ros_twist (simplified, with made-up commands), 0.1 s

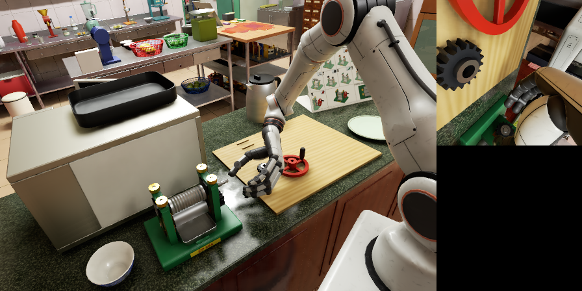R 510 -61 71, 38 85 -37, -91 28 -31, 60, tips 21 26 176, 30 107 178, 6 107 178, -18 108 173, -39 110 155. Base. Camera 124 412 626, 58 -59 -56, -75 -66 -9

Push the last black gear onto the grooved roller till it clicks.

twist: {linear: {x: 0.013, y: -0.126, z: 0.006}, angular: {x: -0.80, y: 0.47, z: -0.22}}
gripper: {position: 0.060}
thumb: {thumb_x: 0.000, thumb_y: 0.000, thumb_z: 0.000}
index: {index_x: 0.000, index_y: 0.000, index_z: 0.000}
middle: {middle_x: 0.000, middle_y: 0.000, middle_z: 0.000}
ring: {ring_x: 0.000, ring_y: 0.000, ring_z: 0.000}
little: {little_x: 0.000, little_y: 0.000, little_z: 0.000}
cmd_vel: {linear: {x: 0.000, y: 0.000}, angular: {z: 0.00}}
